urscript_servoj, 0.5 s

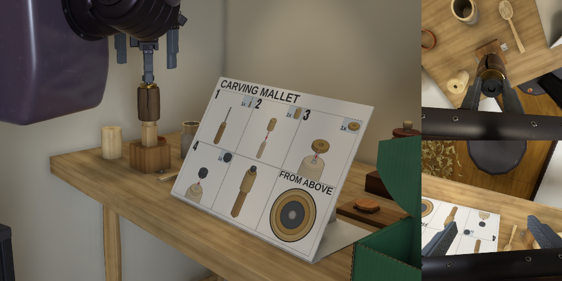R joints 160 26 -119 135 -47 47 -159, 300 -70 332, 0 0 -100, 0 100 0, 110. L joints 118 18 -122 80 -73 31 98, 559 120 246, -1 -1 -100, -77 -64 1, 30. Torso joints 753. Base. Camera -545 -710 470, 83 48 -27, 51 -86 1
servoj([2.7897, 0.4548, -2.0837, 2.3608, -0.8244, 0.8134, -2.7736]) # right
rq_move(0) # right
servoj([2.0639, 0.3188, -2.1230, 1.3883, -1.2746, 0.5341, 1.7143]) # left
rq_move(186) # left
set_torso([0.753])
set_base([0.000, 0.000, 0.0000])

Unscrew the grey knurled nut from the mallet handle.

servoj([2.0308, 0.3423, -2.0593, 1.3893, -1.3238, 0.4773, 2.5979]) # left
rq_move(151) # left
set_base([0.000, 0.000, -0.0001])
